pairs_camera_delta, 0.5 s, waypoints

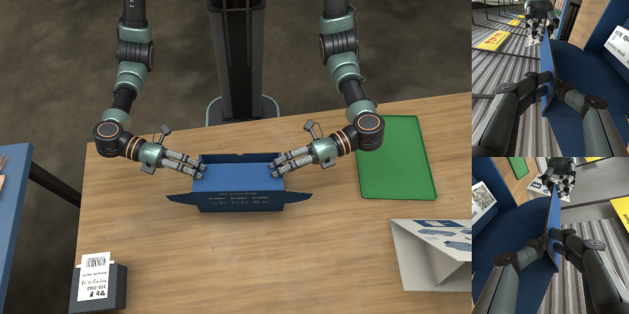R -90 36 758, 94 34 -3, 6 -25 -97, 0, tips 0 -7 145, 12 5 145, -12 10 147. L 97 31 749, -92 38 6, 16 24 96, 0, tips 0 8 145, 12 -5 145, -12 -9 147. Base. Camera 922, -5 -44 -90

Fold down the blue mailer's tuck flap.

R: position x=-1 y=-4 z=-6 rotation rx=+8.5 ry=+2.4 rz=-1.7 thumb thumb_x=+0 thumb_y=+20 thumb_z=-11 index index_x=+0 index_y=-10 index_z=-4 middle middle_x=+0 middle_y=-19 middle_z=-9 | L: position x=+1 y=-3 z=-5 rotation rx=+8.6 ry=-2.4 rz=+0.7 thumb thumb_x=+0 thumb_y=-20 thumb_z=-11 index index_x=+0 index_y=+9 index_z=-3 middle middle_x=+0 middle_y=+22 middle_z=-10 | base forward=+0 left=+0 turn_left=+0.0
